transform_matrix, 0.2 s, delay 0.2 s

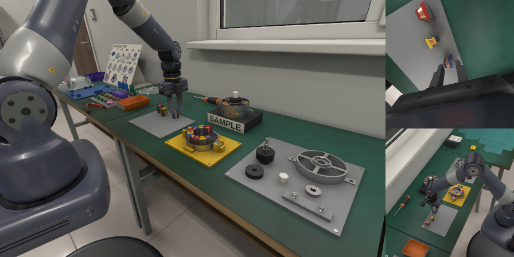R 496 236 47, 0 0 -100, 99 15 0, 30. Base. Camera 174 -464 343, 44 78 -45, 85 -52 -6
matrix: -0.146 0.989 -0.001 0.496 0.989 0.146 -0.004 0.236 -0.004 -0.001 -1.000 0.047; gripper: 0.030
base: 0.000 0.000 0.000

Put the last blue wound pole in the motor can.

matrix: -0.146 0.989 0.000 0.496 0.989 0.146 -0.004 0.236 -0.004 -0.001 -1.000 0.047; gripper: 0.000
